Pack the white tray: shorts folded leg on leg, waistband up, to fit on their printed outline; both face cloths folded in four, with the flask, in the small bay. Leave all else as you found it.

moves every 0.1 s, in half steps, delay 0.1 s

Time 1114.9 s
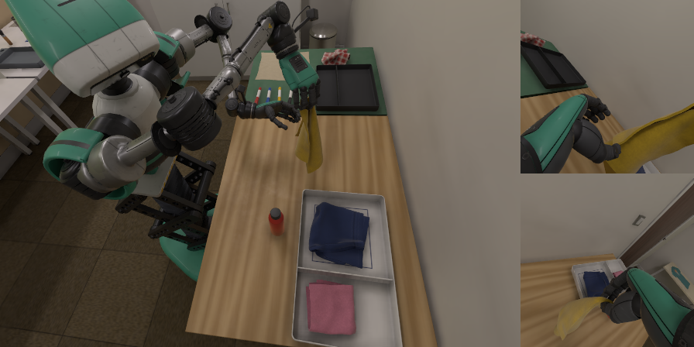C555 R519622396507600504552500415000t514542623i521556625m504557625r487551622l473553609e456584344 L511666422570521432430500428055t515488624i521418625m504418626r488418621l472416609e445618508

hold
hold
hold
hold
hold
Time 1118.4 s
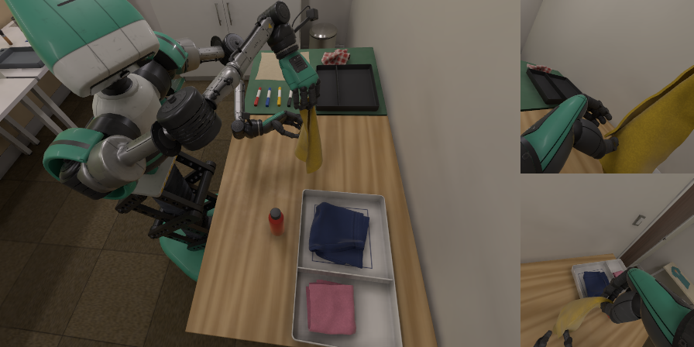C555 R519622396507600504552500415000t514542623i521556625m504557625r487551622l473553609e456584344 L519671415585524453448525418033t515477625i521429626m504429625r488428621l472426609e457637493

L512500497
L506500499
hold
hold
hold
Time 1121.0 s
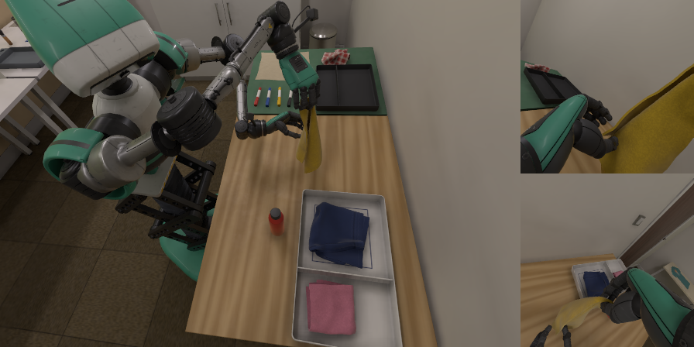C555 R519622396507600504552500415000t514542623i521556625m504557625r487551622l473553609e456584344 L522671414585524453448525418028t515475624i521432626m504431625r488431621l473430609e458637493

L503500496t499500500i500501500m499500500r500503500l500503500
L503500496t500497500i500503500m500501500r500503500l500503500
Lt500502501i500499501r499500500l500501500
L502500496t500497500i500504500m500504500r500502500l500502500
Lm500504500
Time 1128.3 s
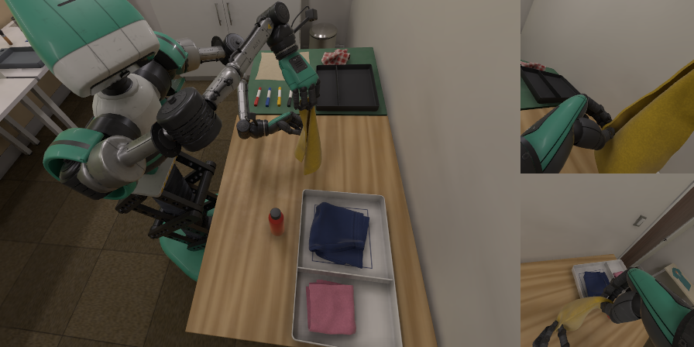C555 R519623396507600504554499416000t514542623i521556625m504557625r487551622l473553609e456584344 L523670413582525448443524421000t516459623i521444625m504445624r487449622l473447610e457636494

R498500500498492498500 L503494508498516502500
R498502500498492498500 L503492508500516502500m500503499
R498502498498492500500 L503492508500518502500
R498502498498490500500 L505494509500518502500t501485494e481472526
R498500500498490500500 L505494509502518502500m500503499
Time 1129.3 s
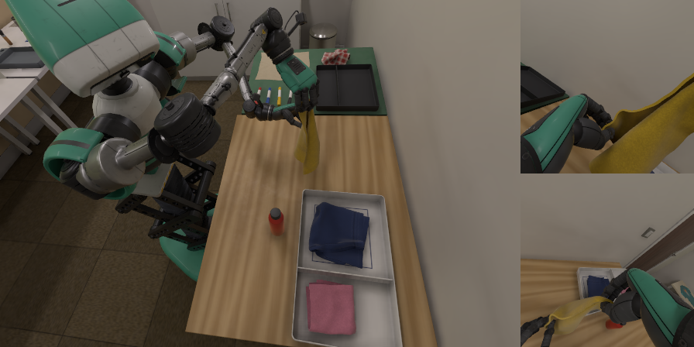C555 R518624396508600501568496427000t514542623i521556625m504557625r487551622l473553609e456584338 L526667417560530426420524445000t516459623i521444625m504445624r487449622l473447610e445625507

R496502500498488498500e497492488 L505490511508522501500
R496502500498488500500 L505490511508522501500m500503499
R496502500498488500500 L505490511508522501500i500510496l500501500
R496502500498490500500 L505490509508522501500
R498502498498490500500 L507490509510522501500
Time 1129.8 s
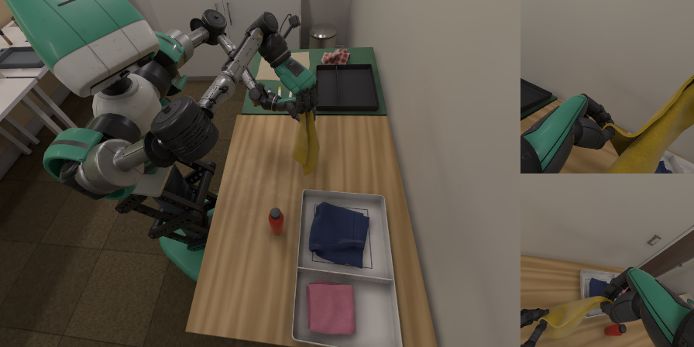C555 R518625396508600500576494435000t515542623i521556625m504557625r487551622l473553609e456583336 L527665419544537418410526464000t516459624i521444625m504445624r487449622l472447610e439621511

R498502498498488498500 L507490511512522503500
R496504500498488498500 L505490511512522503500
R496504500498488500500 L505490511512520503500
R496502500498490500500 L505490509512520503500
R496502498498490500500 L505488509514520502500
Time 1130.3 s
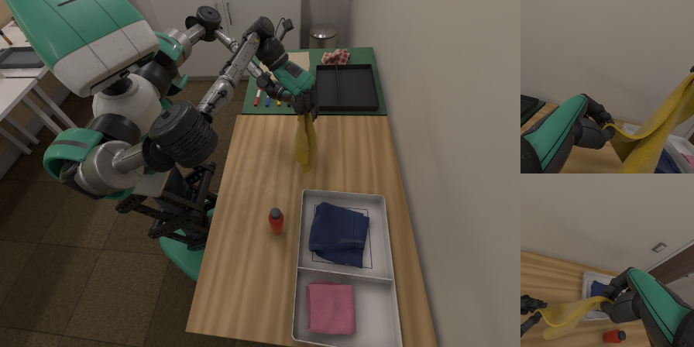C555 R517626396509600499582492443000t515542623i521556625m504557625r487551622l473553609e456583333 L528663422526547416405526485000t516459624i522444625m504446624r487449622l473448610e435619513

R496504498498490500500 L503488512514520502500
R496504500500490500500 L503490510514518502500
R496504500500492500500 L503492510512516503500e492518501
R496504500500494500500 L501492508510514501500e490526501
R496504500498494500500 L499496512512512503500e492520501
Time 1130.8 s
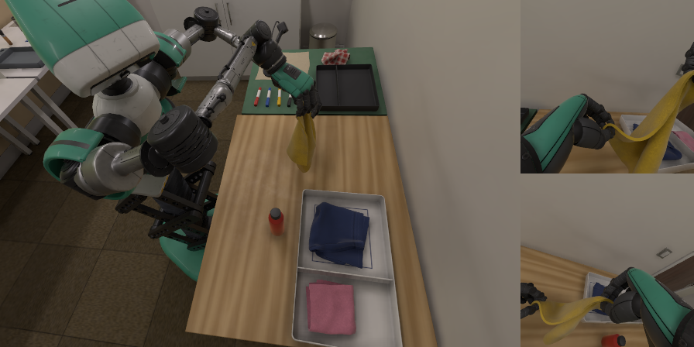C555 R516627396509600499586492450000t515542623i521556625m504557625r487551622l473553609e456583330 L528661424513556418403525502000t516459624i522444625m504446624r487449622l473448610e434619514

R494504501498492498500 L499486510514514502500t501484493
R492506501500490498500 L499486510517516504500
R492508501500490500500 L497484512517516506500
R492510501500490500500 L493486513519516506500
R490512501500490500500 L492488515521514506500
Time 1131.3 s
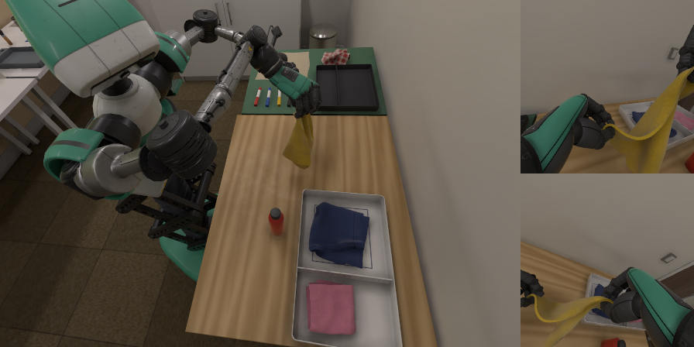C555 R514629396510600499590490458000t515542623i521556625m504557625r487551622l473553609e456584327 L527659428499569427404519519000t516459624i522444625m504446624r487449622l473448610e433621514

R488512501500490500500e497496488 L490486515521512506500
R488512501498490500500 L488486516519510506500
R488510501498490500500 L486486516519508504500
R486512502500490500500 L484486516518506502500
R486514502500490500500 L484486516518504502500
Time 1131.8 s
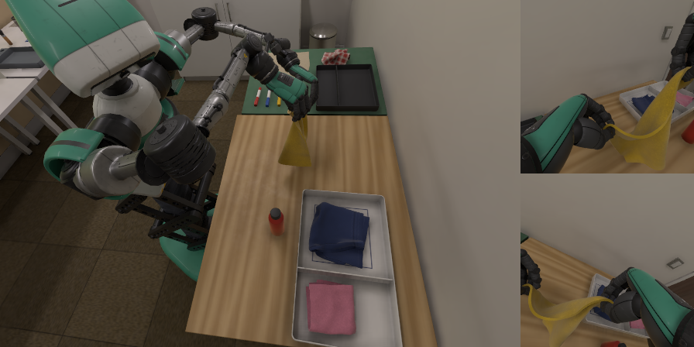C555 R512632397510599498593490466000t515542623i521556625m504557624r487551622l473553609e455584325 L523656432491579440405511529000t516459624i522444625m504446624r487449622l473448610e433619514

R486514502500490500500 L482486518516502500500
R486514502500490500500 L482486518518500500500
R486514504498492500500 L480488518518500500500
R486516504498492500500 L480486518518498500500
R486516504500490500500 L480488517518496498500
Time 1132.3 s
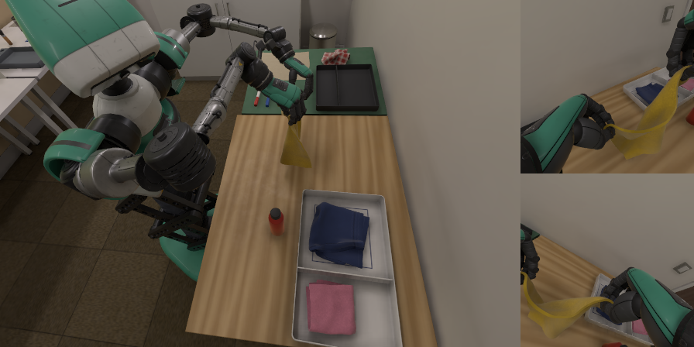C555 R508637398510599498596490474000t515542623i521556625m504557624r487551622l473553609e455586322 L518653438490589454405506531000t516459624i522444625m504446624r487449622l473448610e429615516

R486514502500490500500 L480488517520496498500
R486514500500492500500 L480488515518496496500
R486514502500492500500 L480486515518494496500
R486514504500492500500 L480488517518494496500
R486514504500492500500 L480488517518494496500
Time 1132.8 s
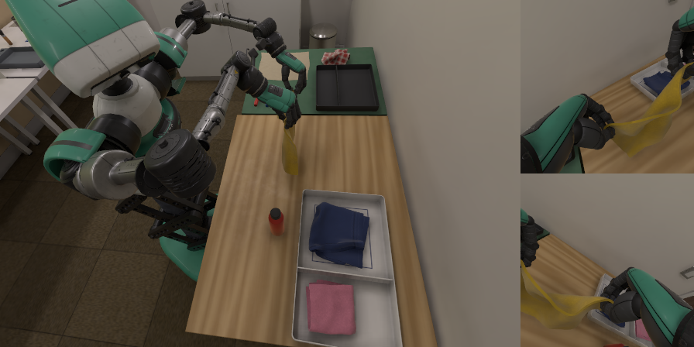C555 R505640398510599499598490482000t515542623i521556625m504557624r487551622l473553609e455587320 L513650442495595468404504527000t516459624i522444625m504446624r487449622l473448610e425613517

R488512501500492500500t501510496 L480490515516492496500
R488512501498492500500 L481490512515492494500
R488512501498492500500 L483490512513492494500
R490510501500494500500 L485490512513492492500
R490510501500494500500 L485492512513492494500
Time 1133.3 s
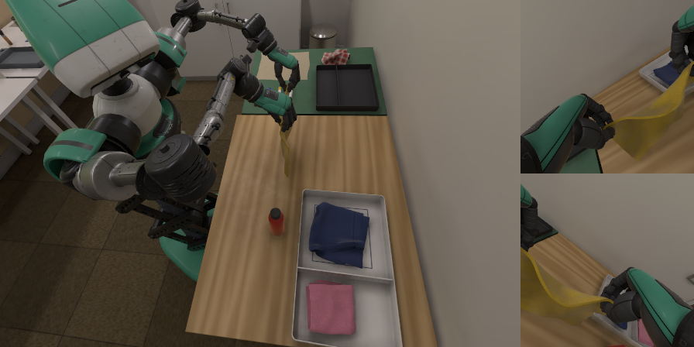C555 R502644399511599499599489489000t515542623i521556625m504557624r487551622l473553609e455588318 L509647447502598481402506521000t516459624i522444625m504446624r487449622l473448610e421611518

R490510501500494500500 L485492510511494495500
R492508501500494500500 L487494510509494495500
R494506501 L491494509508496497500
R496504500500498500500 L495496505506498497500
hold
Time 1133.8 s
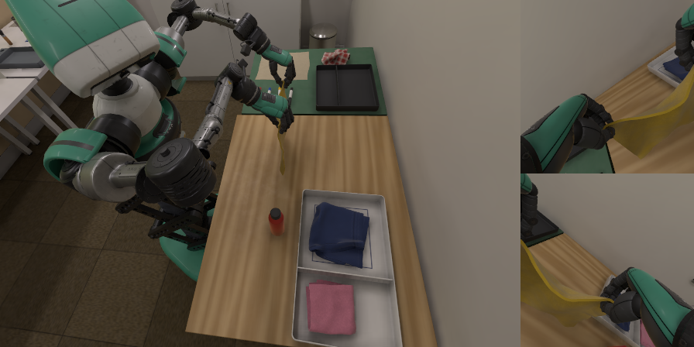C555 R500646399511599499599489493000t515542623i521556625m504556624r487551622l473553609e455589317 L506646450507599490402509516000t516459624i522444625m504446624r487449622l473448610e418610518

hold
hold
hold
hold
hold
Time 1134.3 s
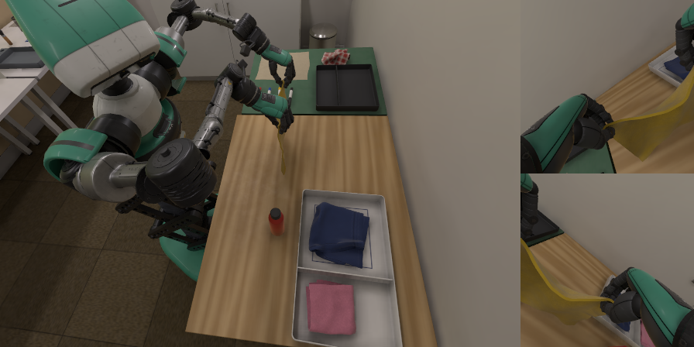C555 R500646399511599499599489494000t515542623i521556625m504556624r487551622l473553609e455589316 L506646450508599491402509516000t516459624i522444625m504446624r487449622l473448610e417610518

hold
hold
hold
hold
hold
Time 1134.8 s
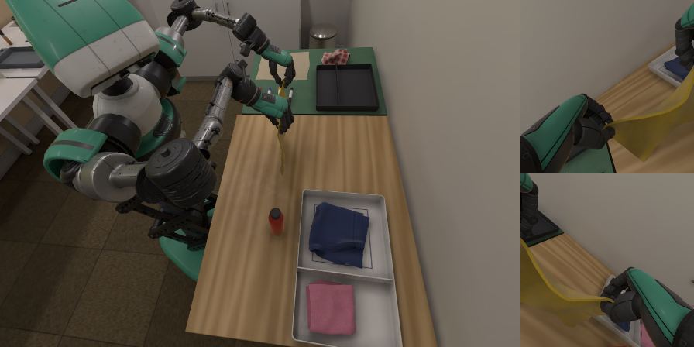C555 R500646399511599499599489494000t515542623i521556625m504556624r487551622l473553609e455589316 L506646450508599491402509516000t516459624i522444625m504446624r487449622l473448610e417610518

hold
hold
hold
hold
hold
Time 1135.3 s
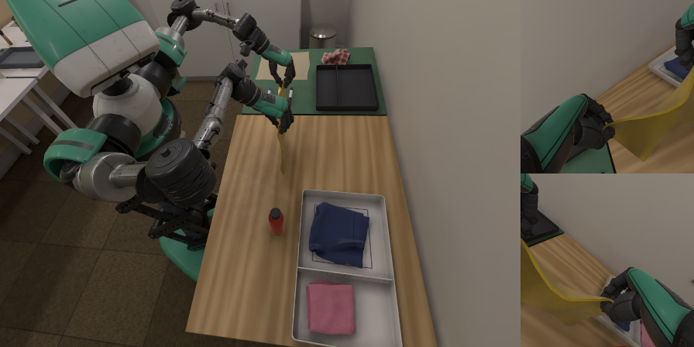C555 R500646399511599499599489494000t515542623i521556625m504556624r487551622l473553609e455589316 L506646450508599491402509516000t516459624i522444625m504446624r487449622l473448610e417610518

hold
hold
hold
hold
R502504498 L500504500
R504510498500500502500 L502510502
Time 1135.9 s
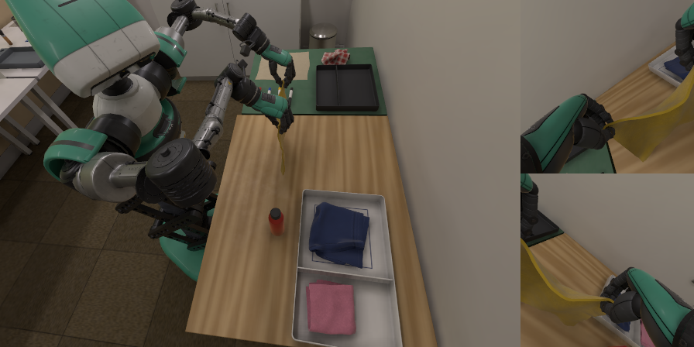C555 R500646399511599499599489494000t515542623i521556625m504556624r487551622l473553609e455589316 L506646450508599491402509516000t516459624i522444625m504446624r487449622l473448610e417610518

R504516498502500502500e500500498 L504514503
R504518498e500502498 L504516503498500502500
R505520495502500500500 L504518503
R505524495502500502500 L504520503
R507520495 L506518503
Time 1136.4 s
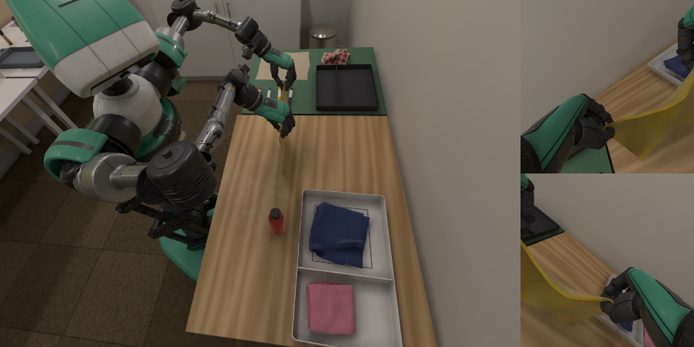C555 R501651398510600501599490493000t515542623i521556625m504556624r487551622l473553609e456591316 L507650450507599490402508516000t516459624i522444625m504446624r487449622l473448610e417610518

R508522497502500502500 L506520503
R508522497 L506520503
R508522497502500500500 L508520501
R510520497502500500500 L510518501
R514520496 L512518499
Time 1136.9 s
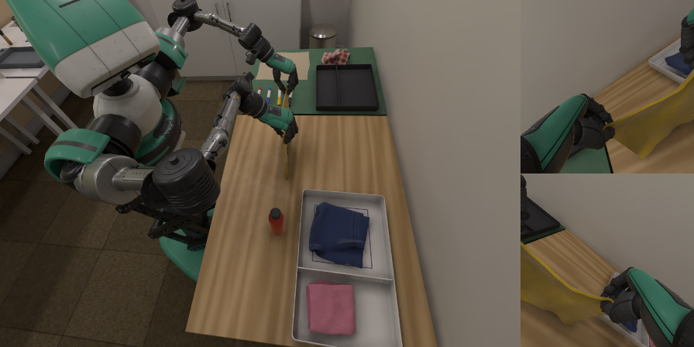C555 R503657397509600503599491493000t515542623i521556625m504556624r487551622l473553609e457595315 L509656451507599490402508516000t516459624i522444625m504446624r487449622l473448610e419611518

R518518498502500502500 L516518500
R520518498 L520518500500498502500
R522518497 L522518497
R522518497502502500500 L524518497
R524518495e503506506 L526518497
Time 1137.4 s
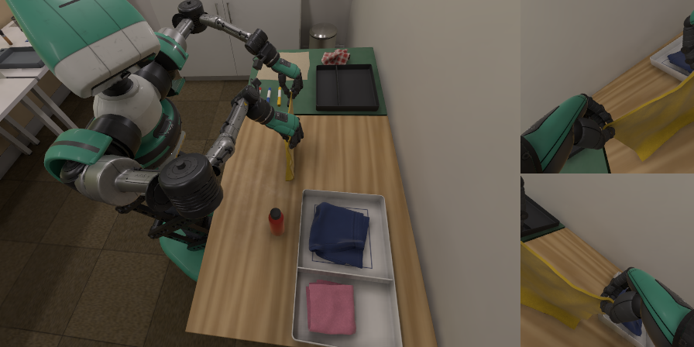C555 R508662397508600504599492493000t515542623i521556625m504556624r487551622l473553609e458598315 L514660451506599490401507515000t516459624i522444625m504446624r487449622l473448610e423613517

R526518495 L526518499
R528518497 L526516499500498500500
R526520497 L526518497
R526518497500502502500 L528518497
R526518497 L528518497500500500500
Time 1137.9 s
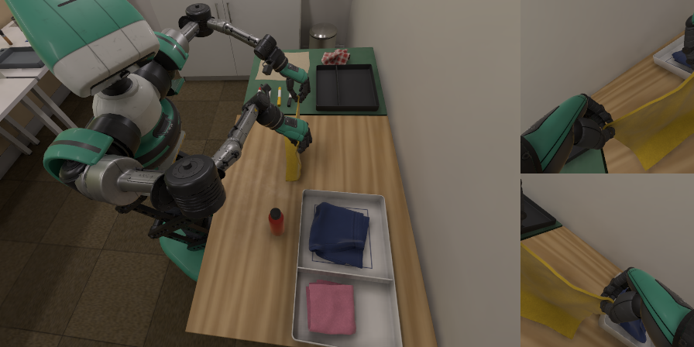C555 R515667396508600504599493492000t515542623i521556625m504556624r487551622l473553609e459602317 L521666450505599490401507514000t516459624i522444625m504446624r487449622l473448610e430617515

R526518497 L526518497
R526518497 L524518497
R526520497 L524518497500500500500
R526520497 L526518497e523506489
R528520495 L528520499
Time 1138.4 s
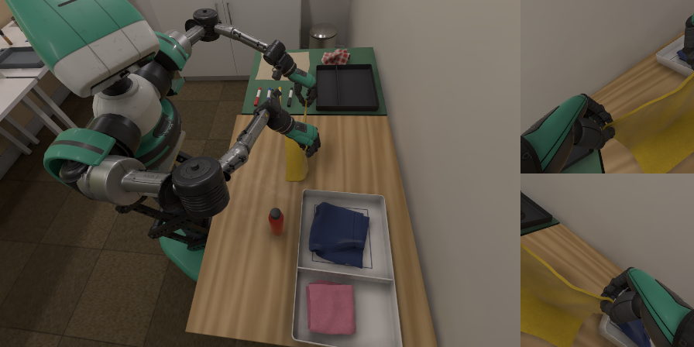C555 R522672395507600504599494491000t515542623i521556625m504556624r487551622l473553609e460606319 L528671449505599490401506515000t516459624i522444625m504446624r487449622l473448610e436620513

R528520497 L530518496500500500500
R528520497e503510512 L528520497
R526520497502500502500e503508512 L526520497
R524520497 L524520497
R524520497 L524518497
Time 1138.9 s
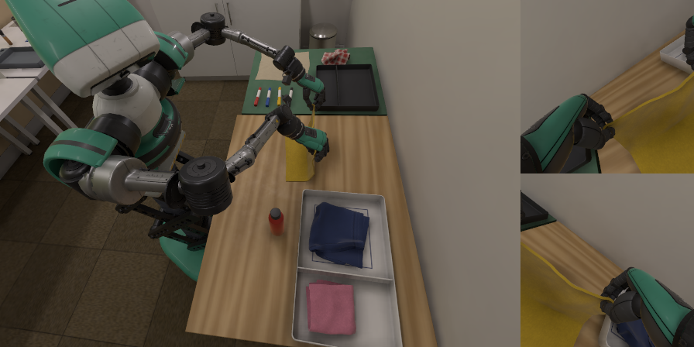C555 R530678394506600505599495491000t515542623i521556625m504556624r487551622l473553609e461609322 L536677449504599490401506515000t516459624i522444625m504446624r487449622l473448610e442624509

R524516497 L522516497500500502500
R522516497 L522516497
R518516498500500500500 L520516498
R518514498 L518516498
R518514498 L516514498
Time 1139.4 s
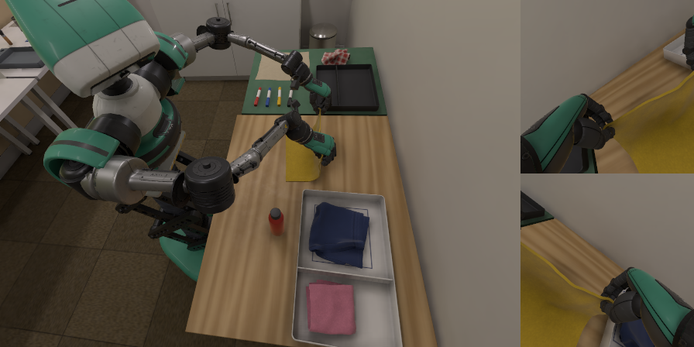C555 R535683393505600505600495491000t515542623i521556625m504556624r487551622l473553609e462613325 L541681448503599490401504515000t516459624i522444625m504446624r487449622l473448610e447626506

R516514498500500502500 L518514498
R516514498 L518514498
R516512498 L516514498500500502500
R514512498 L514512498
R514512498500500500500 L512510499
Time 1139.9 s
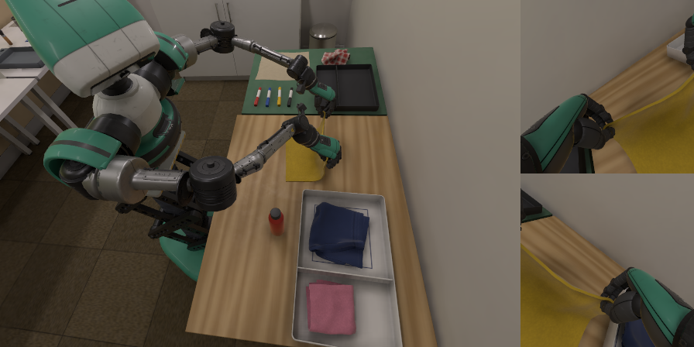C555 R540687393504600505600496491000t515542623i521556625m504556624r487551622l473553609e462616328 L546686448502600490401503515000t516459624i522444625m504446624r487449622l473448610e450629503

R512510499 L510508499
R510508499 L510508499
hold
hold
hold
